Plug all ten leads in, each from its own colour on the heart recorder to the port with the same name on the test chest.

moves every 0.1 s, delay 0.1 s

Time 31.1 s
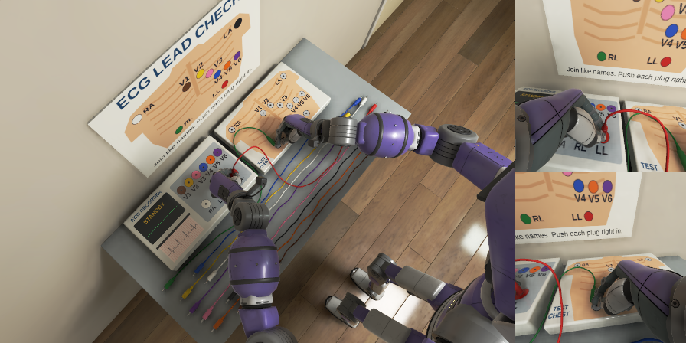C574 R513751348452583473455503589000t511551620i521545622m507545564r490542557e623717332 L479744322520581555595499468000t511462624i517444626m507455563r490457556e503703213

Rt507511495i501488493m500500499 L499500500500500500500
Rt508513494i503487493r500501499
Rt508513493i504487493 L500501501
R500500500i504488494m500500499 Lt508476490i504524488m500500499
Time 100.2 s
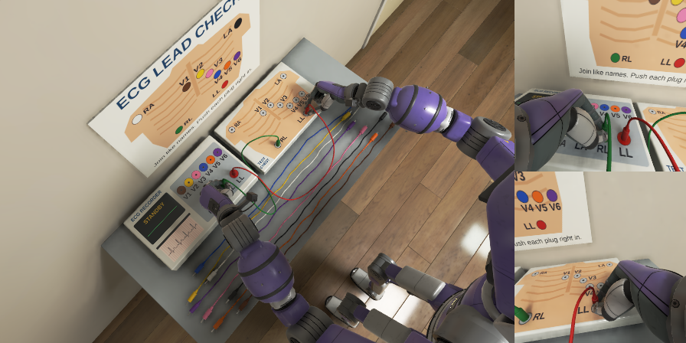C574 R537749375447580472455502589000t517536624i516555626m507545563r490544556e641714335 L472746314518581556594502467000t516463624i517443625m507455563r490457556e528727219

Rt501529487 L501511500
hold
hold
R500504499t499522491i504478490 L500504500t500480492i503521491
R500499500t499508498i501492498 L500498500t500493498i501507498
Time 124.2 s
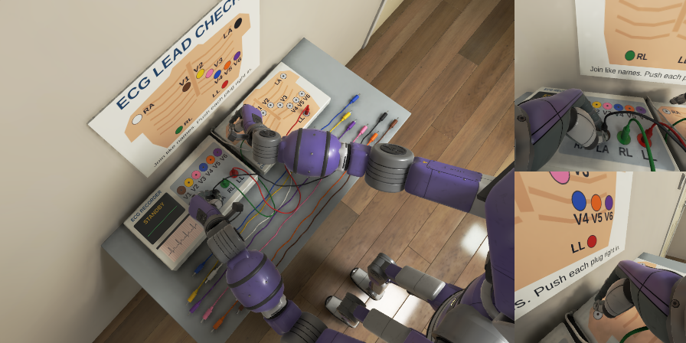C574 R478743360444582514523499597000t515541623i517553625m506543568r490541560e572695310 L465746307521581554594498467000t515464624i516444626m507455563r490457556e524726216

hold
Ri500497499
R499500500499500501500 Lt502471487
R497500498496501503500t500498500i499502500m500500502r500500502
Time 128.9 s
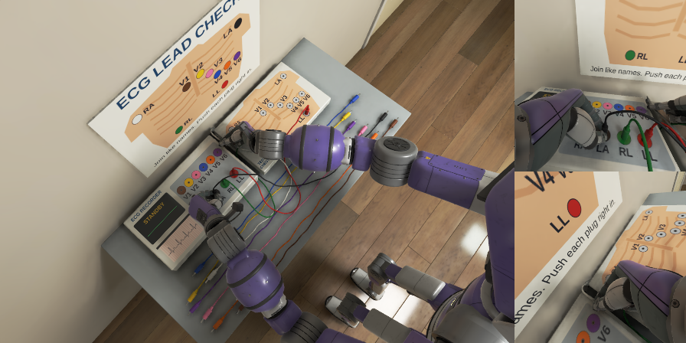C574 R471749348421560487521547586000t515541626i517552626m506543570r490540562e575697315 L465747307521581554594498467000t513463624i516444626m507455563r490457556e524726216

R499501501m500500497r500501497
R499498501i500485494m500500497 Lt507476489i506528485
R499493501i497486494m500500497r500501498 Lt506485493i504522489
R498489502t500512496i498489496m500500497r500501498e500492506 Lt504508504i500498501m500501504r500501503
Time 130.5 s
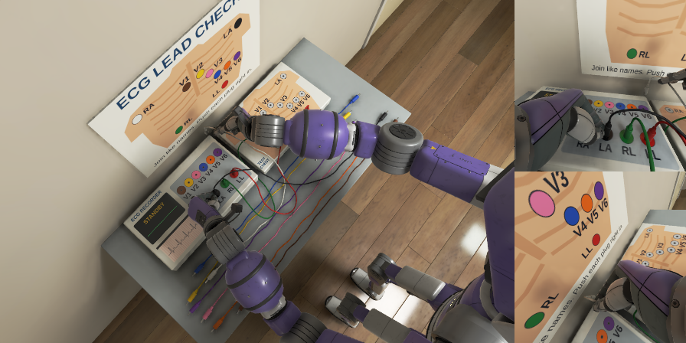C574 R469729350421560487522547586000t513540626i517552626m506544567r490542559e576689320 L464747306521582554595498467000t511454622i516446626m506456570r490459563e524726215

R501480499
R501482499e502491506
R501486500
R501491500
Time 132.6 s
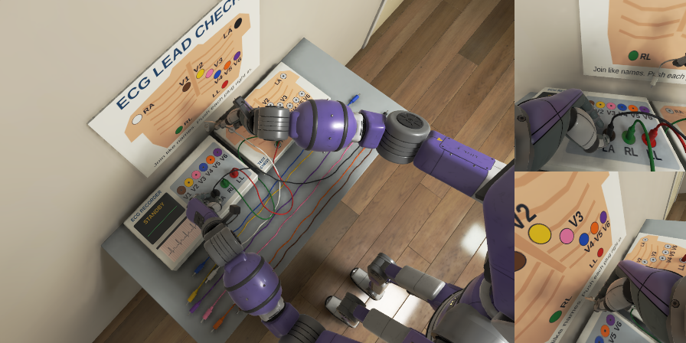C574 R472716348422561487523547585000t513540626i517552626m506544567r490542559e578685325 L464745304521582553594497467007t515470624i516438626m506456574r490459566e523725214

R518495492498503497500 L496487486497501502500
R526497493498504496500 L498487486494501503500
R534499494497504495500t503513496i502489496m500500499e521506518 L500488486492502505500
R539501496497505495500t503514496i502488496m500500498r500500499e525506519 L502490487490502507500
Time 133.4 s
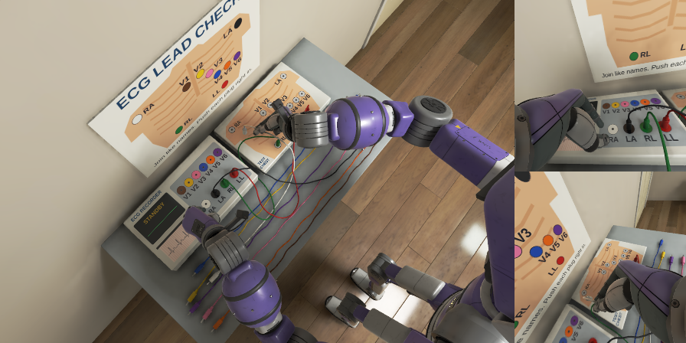C574 R500715343428569494540548578000t514540626i519550625m506544564r490543557e594690336 L463736291509594532593504463006t515468624i516438626m506456574r490459566e518722208

R543502496496505494500 L503490488488502508500
R543502497497505494500 L503491488488503508500
R543502497497506494500 L503492489488503507500
R543503498497506494500e525502508 L503493488487502508500
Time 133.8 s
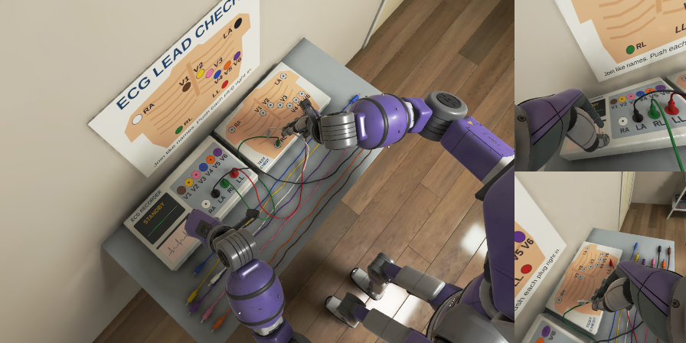C574 R519716342433575497550548572000t516541626i524550625m506545563r490543556e604693341 L464732285498599514591507458006t515468624i516438626m506456574r490459566e515719206

R541505500497505494500e525501508 L504495487487502508500
R539507507497505494500e526502507 L504500486487503508500
R537511513497505494500e528503506 L504506485486503509500
R535512517497505494500e530501506 L504510485485503510500
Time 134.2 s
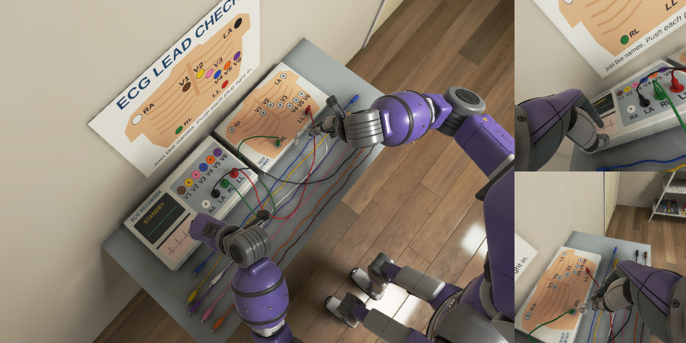C574 R537719343439579499560546566000t516541626i524550625m506545563r490543556e616695345 L465731278486599495588510453006t515468624i516438626m506456574r490459566e513717204

R535514519497505494500t500514496i495490496e530500505 L504513484484503510500
R533514520497505495500t499511497i494493497m500499501e530499504 L504513484484503509500
R534513520497505495500m500499502r500499502e531498503 L505513483484503510500
R534513520497505495500m500499503e530497501 L505512484485503510500
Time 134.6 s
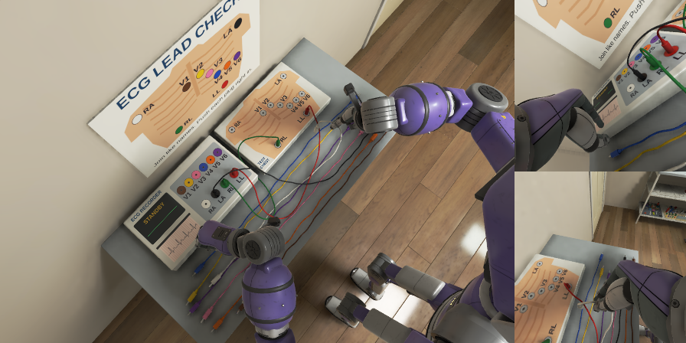C574 R553725352446584500568544559000t512540626i517551625m506545564r490543556e630695347 L466736270470591473584511447006t515468624i516438626m506456574r490459566e512717200

R534514520498505495500r500499502e530495500 L504513483484503510500
R533514521498505495500 L504514483484503510500
R533514520498505495500m500500501 L504514484485503510500
R531513519498505495500r500500501 L504513486486503509500
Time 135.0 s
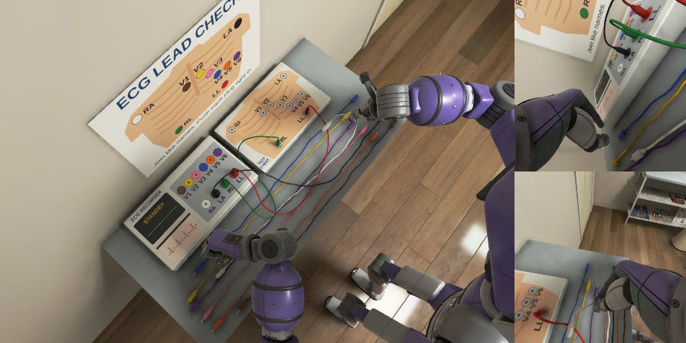C574 R568731361452588500575541552000t512540626i517551625m506544566r490542558e643693347 L468741262455577454579511440006t515468624i516438626m506456574r490459566e513717196

R527511517498504496500 L503512489488503508500
R520510514499503498500 L502511493491502506500
R515509513499502498500t504512497 L501511497493501504500
R512507512499502498500 L501510500495501503500
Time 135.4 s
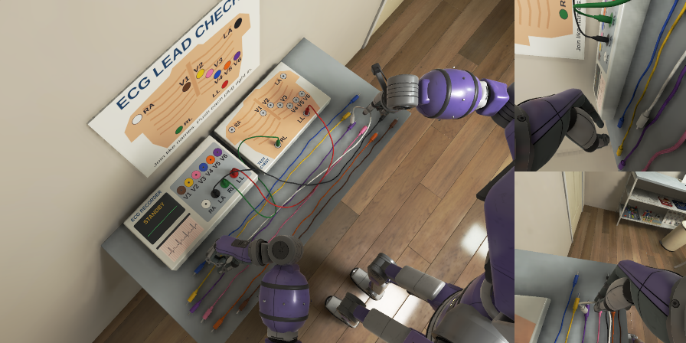C574 R579736368456590501580539546000t512540626i517551625m506544567r490542559e652691346 L469745258446563445576509436006t515468624i516438626m506456574r490459566e514718193

R510507510 L500509501496501503500
R507505507500501499500 L500507500497501502500
R504502504 L500504500498500501500
R502501502 L500502500
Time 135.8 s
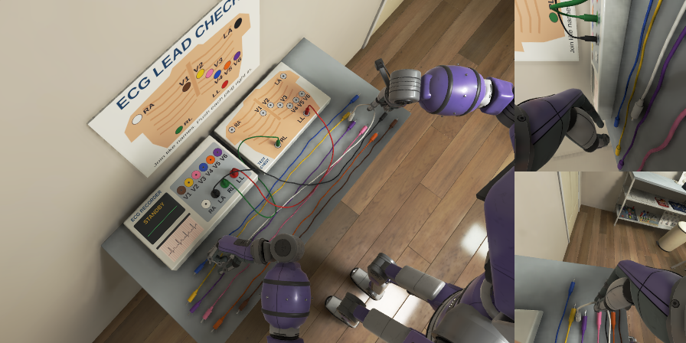C574 R582738372458591501581537545000t512540626i517551625m506544567r490542559e655690346 L469749258443558442575508434006t515468624i516438626m506456574r490459566e515719194

hold
hold
hold
hold
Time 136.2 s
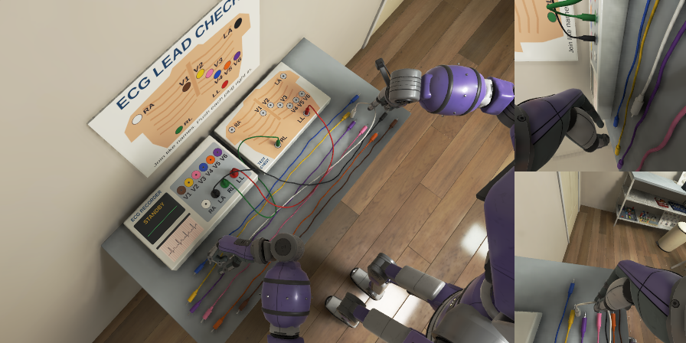C574 R583739372458591501581537545000t512540626i517551625m506544567r490542559e655690346 L469749258443557441575508435006t515468624i516438626m506456574r490459566e515719195

hold
hold
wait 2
R503499501
R506498504
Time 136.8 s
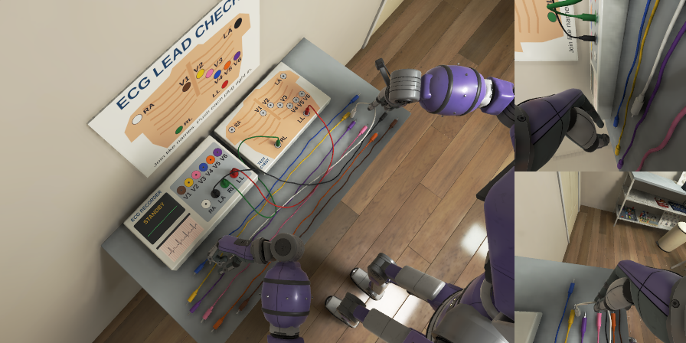C574 R583739372458591501581537545000t512540626i517551625m506544567r490542559e655690346 L469749258443557441575508435006t515468624i516438626m506456574r490459566e515719195

R511497508
R515497511
R517496512
R517496513
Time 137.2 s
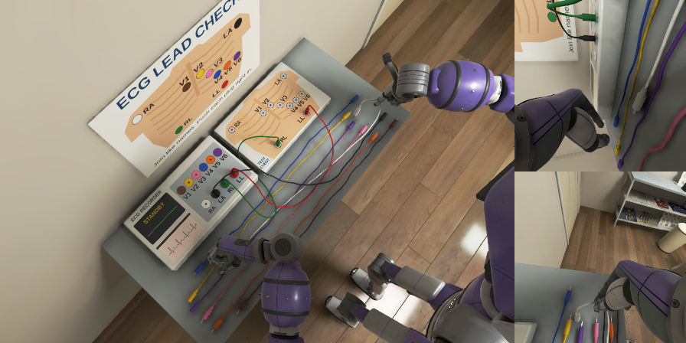C574 R588737376458591501581537545000t512540626i517551625m506544567r490542559e659688345 L469749258443557441575508435006t515468624i516438626m506456574r490459566e515719195

R518496513
R517496512
R514498510
R510501507
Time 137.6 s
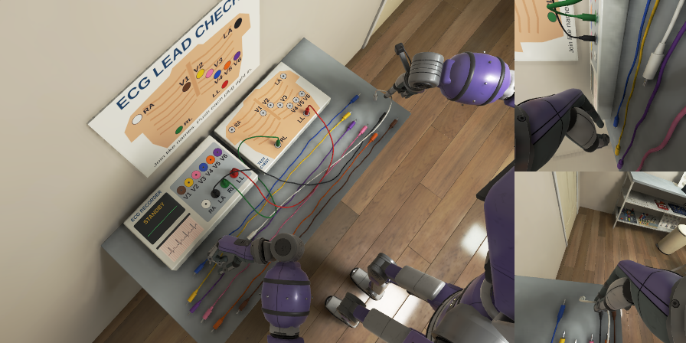C574 R596736381458591501581537545000t512540626i517551625m506544567r490542559e665683344 L469749258443557441575508435006t515468624i516438626m506456574r490459566e515719195

R504505502
R499508498
R496510496
R495511494e498502501
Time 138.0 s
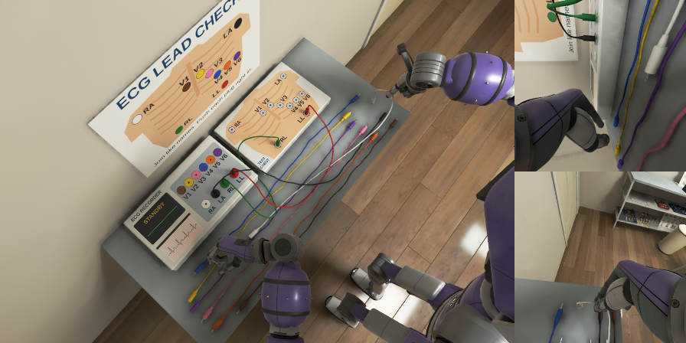C574 R597738382458591501581537545000t512540626i517551625m506544567r490542559e666683344 L469749258443557441575508435006t515468624i516438626m506456574r490459566e515719195

R495512493
R494511492
R493511492
R494512492
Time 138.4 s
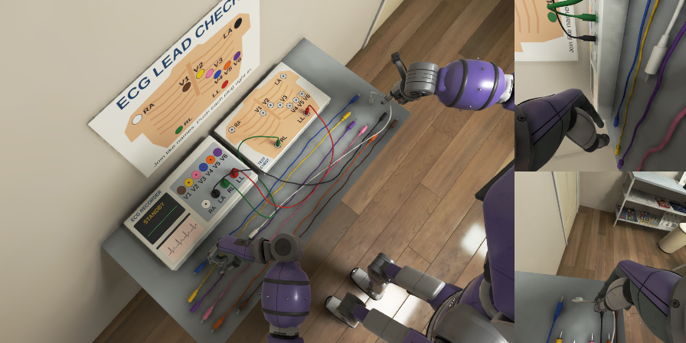C574 R594743379458591501581537545000t512540626i517551625m506544567r490542559e665684344 L469749258443557441575508435006t515468624i516438626m506456574r490459566e515719195

R494513492
R494513491
R494511492
R494511492
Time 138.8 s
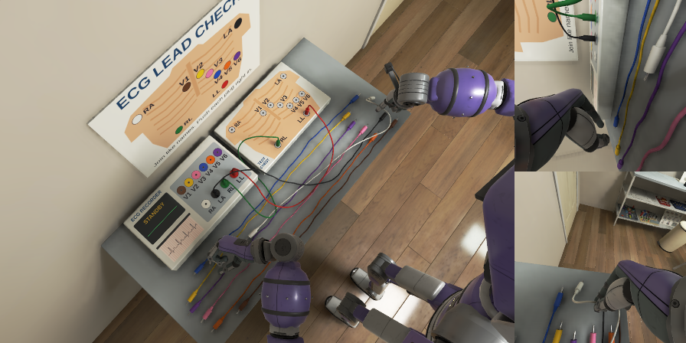C574 R592749375458591501581537545000t512540626i517551625m506544567r490542559e663688344 L469749258443557441575508435006t515468624i516438626m506456574r490459566e515719195

R494512492
R494511493
R496507495
R498505497
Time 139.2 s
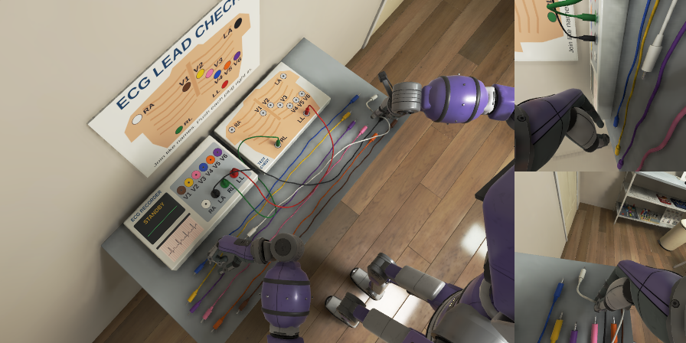C574 R589753372458591501581537545000t512540626i517551625m506544567r490542559e661691344 L469749258443557441575508435006t515468624i516438626m506456574r490459566e515719195

hold
hold
R499500500
hold
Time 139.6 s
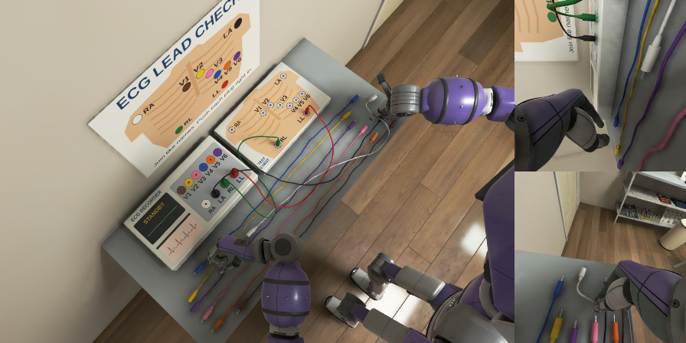C574 R589754371458591501581537545000t512540626i517551625m506544567r490542559e660692343 L469749258443557441575508435006t515468624i516438626m506456574r490459566e515719195

R500500500
hold
L501500501
L505499505500501500500e498498504
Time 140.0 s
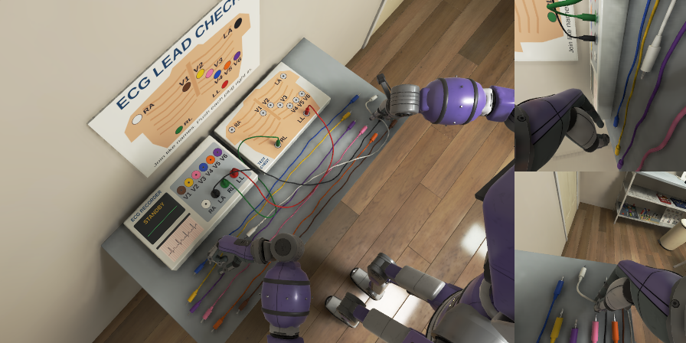C574 R589754371458591501581537545000t512540626i517551625m506544567r490542559e660692343 L469749258443557441575508435006t515468624i516438626m506456574r490459566e515719195

L510497511
L519494520500502500500
L528492528500503500500
L531491532500504500500
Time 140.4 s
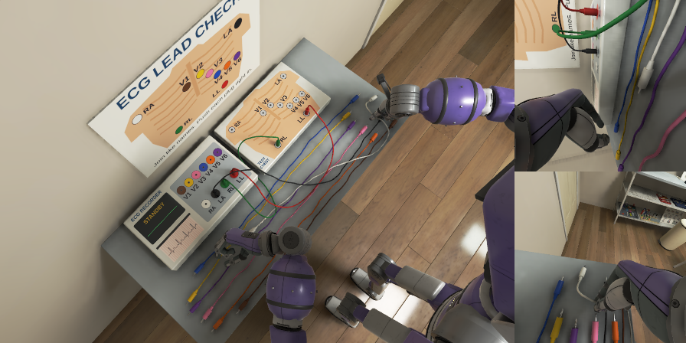C574 R589754371458591501581537545000t512540626i517551625m506544567r490542559e660692343 L475747264441557443573508433006t515468624i516438626m506456574r490459566e516720199

L530494532499503500500
L527499528499503500500
L522504523e508503521
L517507517500502500500
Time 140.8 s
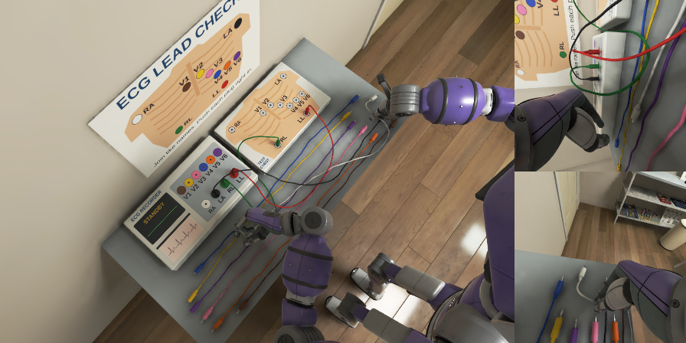C574 R589754371458591501581537545000t512540626i517551625m506544567r490542559e660692343 L487746277438557445570508429006t515468624i516438626m506456574r490459566e520723212

L514508515
L511507511
L507505507500501500500
hold
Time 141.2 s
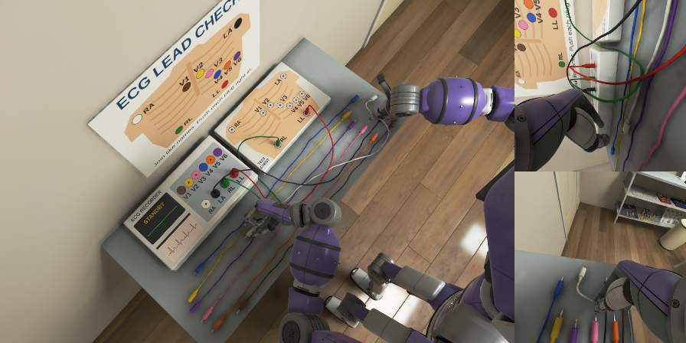C574 R589754371458591501581537545000t512540626i517551625m506544567r490542559e660692343 L493748283438557446569508428006t515468624i516438626m506456574r490459566e523725218

hold
hold
hold
hold
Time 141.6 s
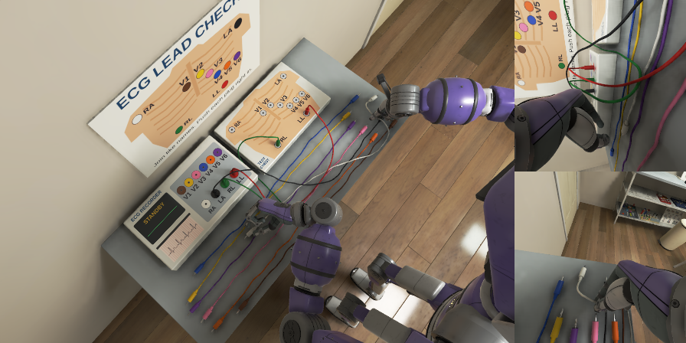C574 R589754371458591501581537545000t512540626i517551625m506544567r490542559e660692343 L493749283437557447568508427006t515468624i516438626m506456574r490459566e524725218

L500504500
L500508500
L500513500
L500516500501499500500
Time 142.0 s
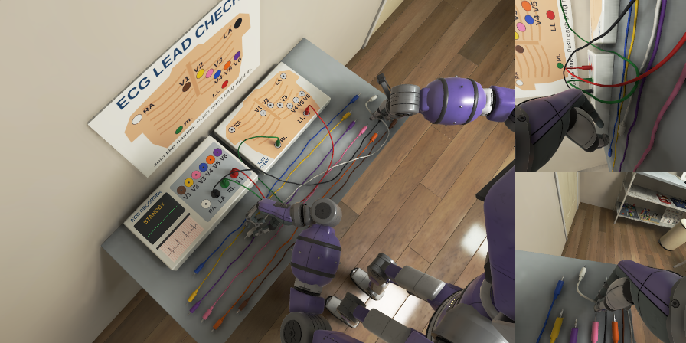C574 R589754371458591501581537545000t512540626i517551625m506544567r490542559e660692343 L493751283437557447569508428006t515468624i516438626m506456574r490459566e524725218

L500516500
L500515500
L500513500
L500510499
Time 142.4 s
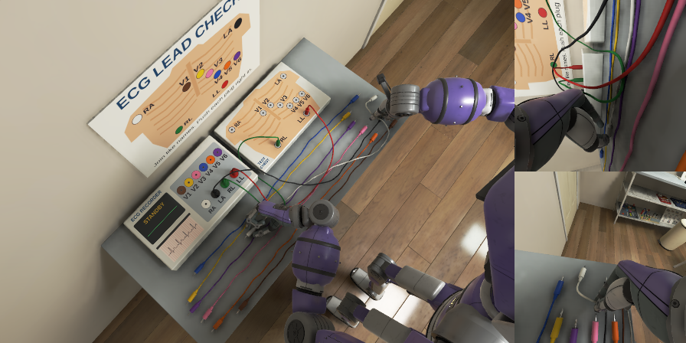C574 R589754371458591501581537545000t512540626i517551625m506544567r490542559e660692343 L493758283438557446569508428006t515468624i516438626m506456574r490459566e527727218

L500507500
L500505500
hold
Lt503500501
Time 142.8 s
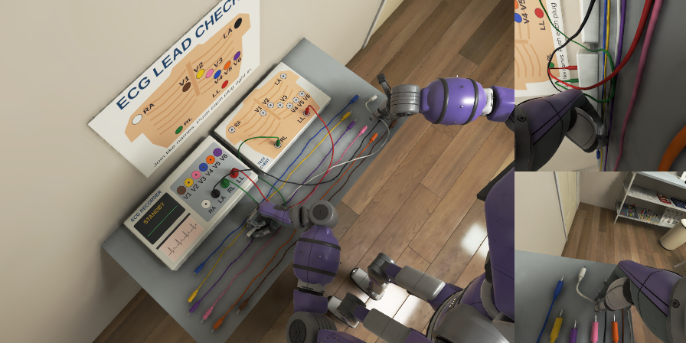C574 R589754371458591501581537545000t512540626i517551625m506544567r490542559e660692343 L493761284438557447569508428006t512468624i516438626m506456574r490459566e528728218

hold
Lt504500501
Lt505501501
hold
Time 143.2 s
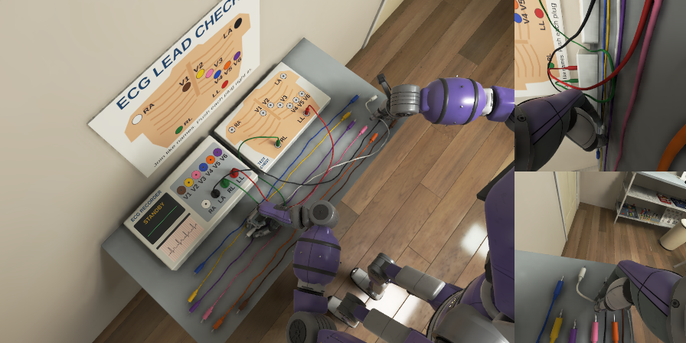C574 R589754371458591501581537545000t512540626i517551625m506544567r490542559e660692343 L493760284438557447569508428005t512468624i516438626m506456574r490459566e528728218

Lt506501501
hold
Lt507501500
hold
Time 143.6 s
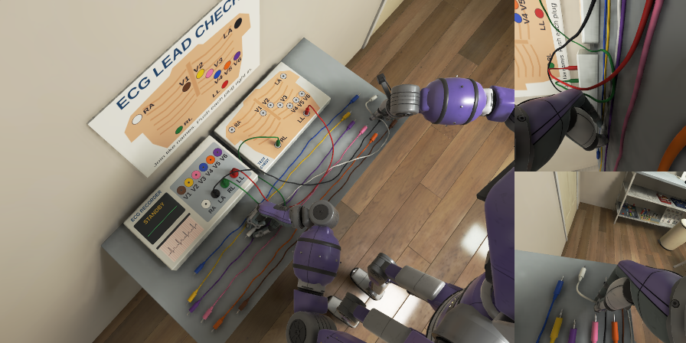C574 R589754371458591501581537545000t512540626i517551625m506544567r490542559e660692343 L493760284438557447569508428005t513468625i516438626m506456574r490459566e528728218

Lt507501500
Lt505498500i500502500
Lt503496500i501505500
Lt502495500
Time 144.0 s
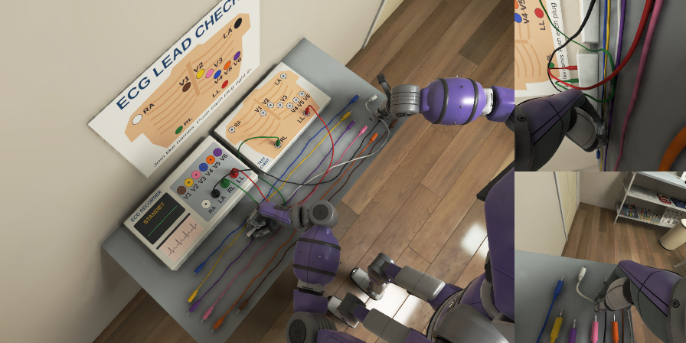C574 R589754371458591501581537545000t512540626i517551625m506544567r490542559e660692343 L493760284438557447569508428005t513468624i516439626m506456574r490459566e528728218

Lt502495500i500505500
Lt503499500i500501500
Lt504494499i501506498m500500499
Lt504489497i502511496m500500497r500500497
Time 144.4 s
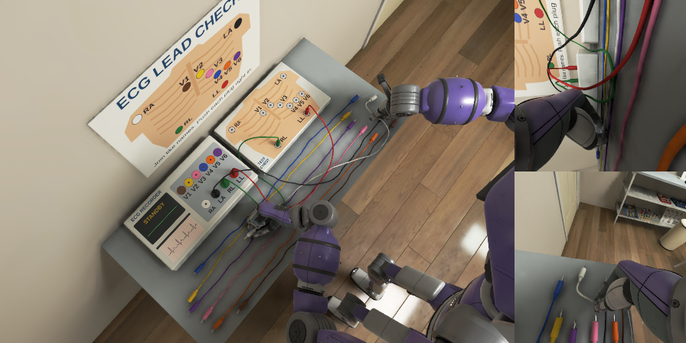C574 R589754371458591501581537545000t512540626i517551625m506544567r490542559e660692343 L493761284438557447569508428002t512466624i516442626m506456574r490459566e528728218

Lt504486496i502514495
Lm500500497r500500497
Lm500500497r500500497
Li502512496m500500497
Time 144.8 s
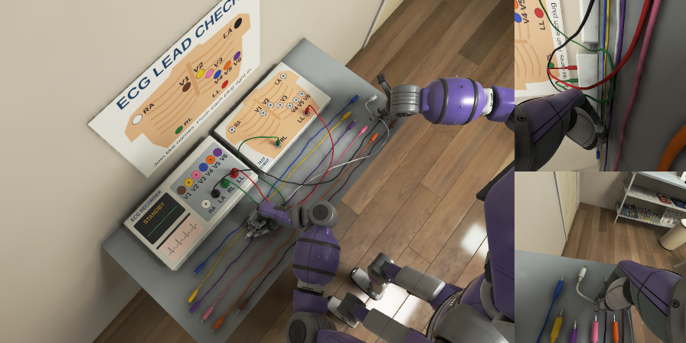C574 R589754371458591501581537545000t512540626i517551625m506544567r490542559e660692343 L493761283438557447569508428000t511465624i516444625m507456571r490459563e528728218

Lm500500497r500500497
hold
Lm500500497r500499497
L499501499
L499500499
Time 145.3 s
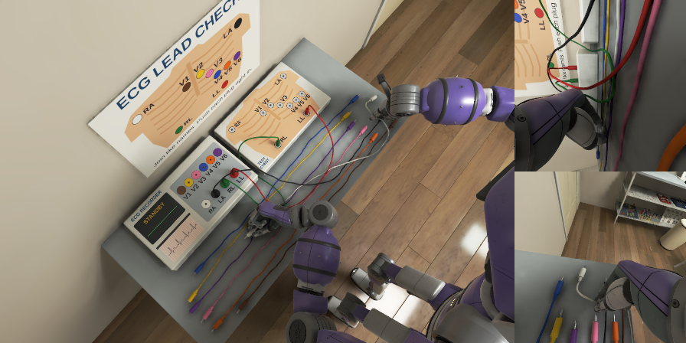C574 R589754371458591501581537545000t512540626i517551625m506544567r490542559e660692343 L493761283438557447569508428000t511465624i516444626m507456567r490459559e528728218

L499499499m500500497r500499498
L499497499
L499493500
L500490500
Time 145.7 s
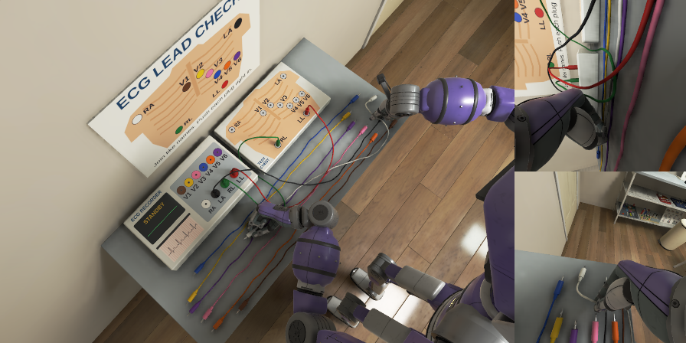C574 R589754371458591501581537545000t512540626i517551625m506544567r490542559e660692343 L493760283438557447569508428000t513465624i516444626m507456564r490458556e527728218

L500492500
hold
hold
hold
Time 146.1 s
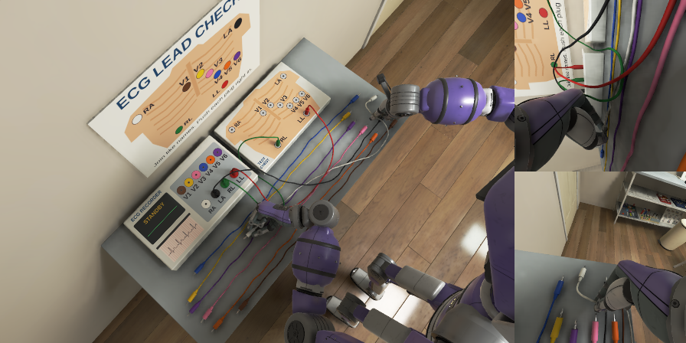C574 R589754371458591501581537545000t512540626i517551625m506544567r490542559e660692343 L493757283438557447569508428000t513465624i516444626m507456563r490457556e527727218

hold
L498500497e495498498
L494499493
L488499487
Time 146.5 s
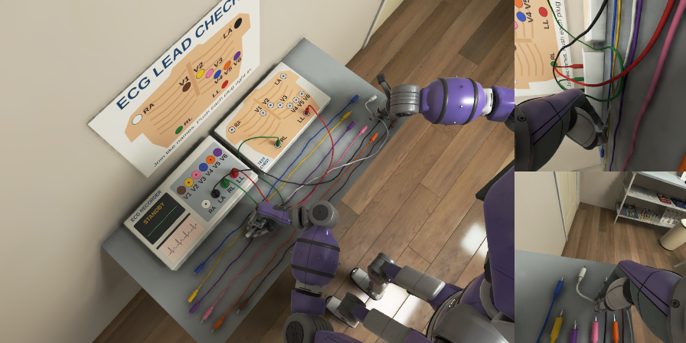C574 R589754371458591501581537545000t512540626i517551625m506544567r490542559e660692343 L492757282438557447569508428000t513465624i516444626m507456563r490457556e526727217

L484499482
L483499480
L481499479
L480499478
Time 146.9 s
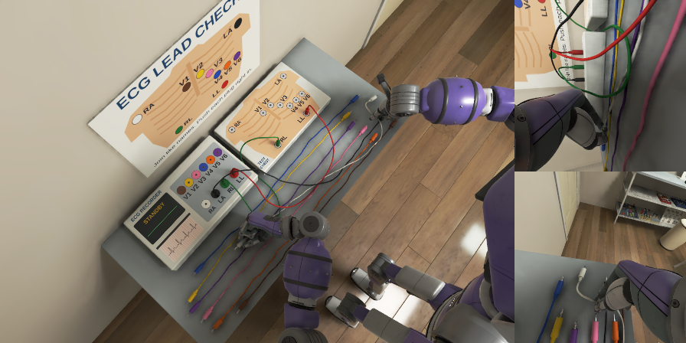C574 R589754371458591501581537545000t512540626i517551625m506544567r490542559e660692343 L485756275438557447569508428000t513465624i516444626m507456563r490457556e522726210

L481499478
L482498478e490491478
L483498481
L487499486
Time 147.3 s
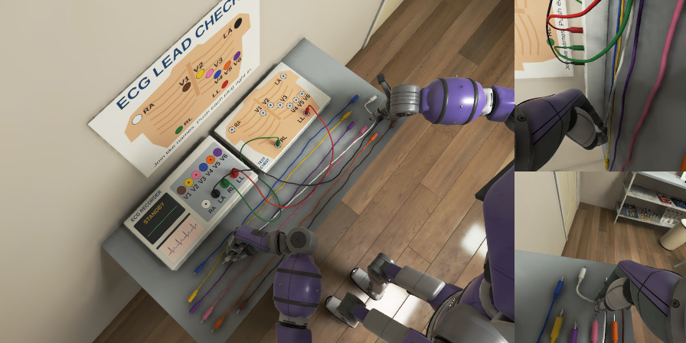C574 R589754371458591501581537545000t512540626i517551625m506544567r490542559e660692343 L477756265438557447569508428000t513465624i516444626m507456563r490457556e518723200

L491500490
L496500495m500499499r500499500
hold
Lt501499501i500500501m499501511r500503510
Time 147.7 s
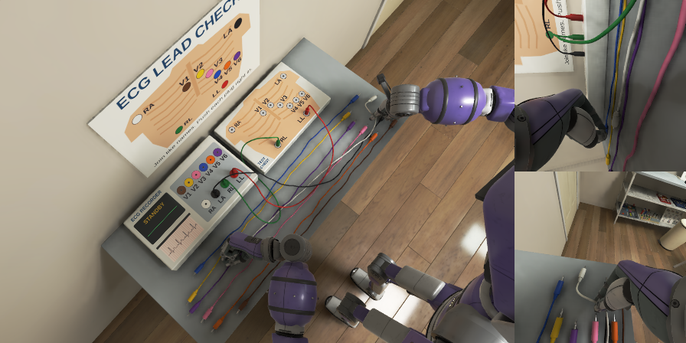C574 R589754371458591501581537545000t512540626i517551625m506544567r490542559e660692343 L474755262438557447569508428000t514460623i517449624m507455563r490457556e517721195

Lr500503510
Lt501498501
L500500500t501499500i500501500
R499500500 Lt501495499i501504499m501500500r500499500
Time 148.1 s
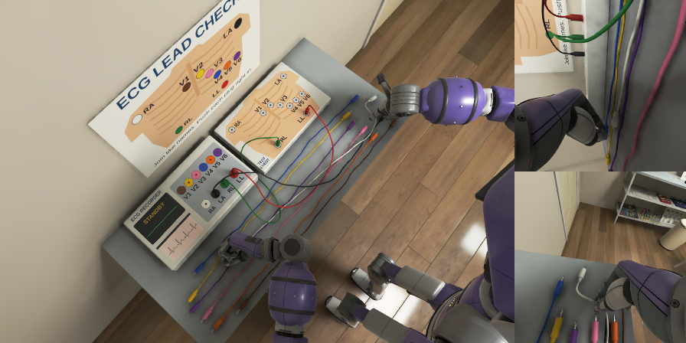C574 R589754371458591501581537545000t512540626i517551625m506544567r490542559e660692343 L474756262438557447569508428000t514460625i517448625m506457574r490460565e517721195

R496500498 Lt501495498i501506498m501500497r500500498
R493501496 Lt501492497i501508497r500500497
R489501494 Lt501496499i500504499m500500497r500500497
R487501493 Lm500500497r500500497
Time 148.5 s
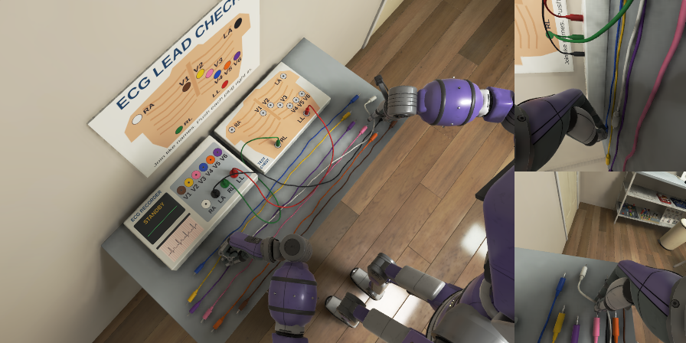C574 R586755370458591501581537545000t512540626i517551625m506544567r490542559e659693343 L474755262438557447569508428000t514460624i517449625m507457571r490460563e517721195

R486502493 Li501504499r500499498
R487502493 Lt501495498i501505498
R489501494
R493501496
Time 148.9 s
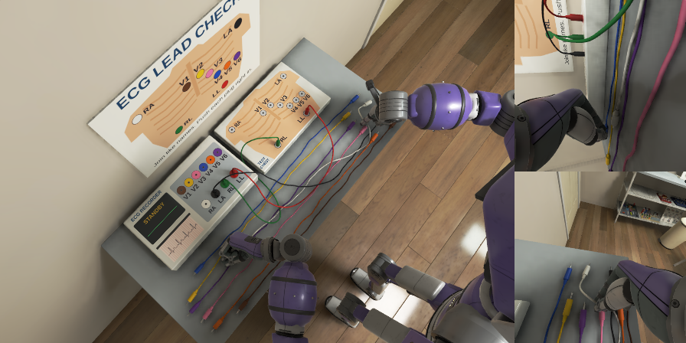C574 R581755367458591501581537545000t512540626i517551625m506544567r490542559e654697344 L474756262438557447569508428000t514460624i517449625m507457569r490459561e517721195

R496501498
R499500500 Li501504499
hold
Lt501496499
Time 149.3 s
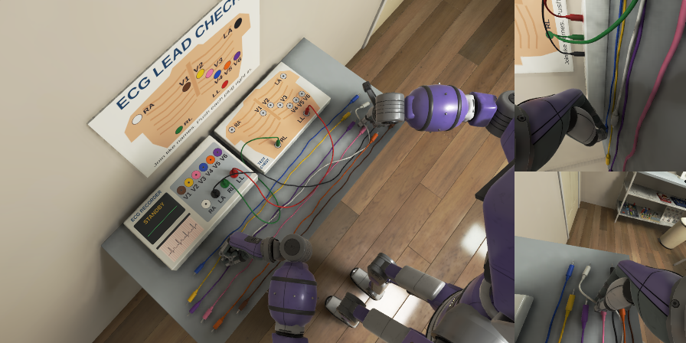C574 R579755366458591501581537545000t512540626i517551625m506544567r490542559e652698343 L474756262438557447569508428000t514460624i517448626m507457569r490459561e517721195

hold
Rt504511497 Li500503499
Rt503504499i500500499m500500502r500499502 Lt501500499i500499500m500500501r500501501
Rt503492499i498513501m500500506r500499505 Lt501506500i499492501m500500504r500501504
Rt503486498i498517500m500500506r500498506 Lt500509500i498489500m500500505r500501505
